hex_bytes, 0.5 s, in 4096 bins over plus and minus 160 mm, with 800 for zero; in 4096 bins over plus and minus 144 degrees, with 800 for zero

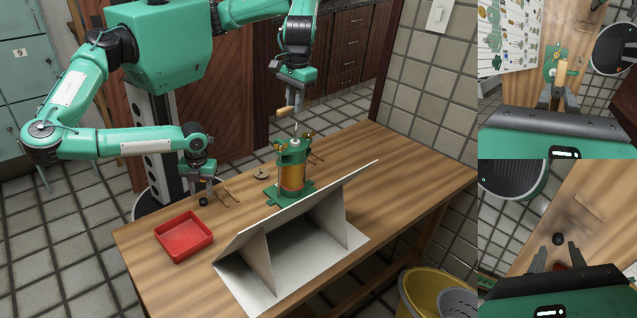R -144 711 806, 1 100 1, 98 0 -19, 44. L 143 443 860, 0 100 0, -56 0 83, 25. Base. Camera 768, -2 59 81, 100 3 0

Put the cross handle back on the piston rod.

8048017FE800800800990809802835800800800DD4800800800
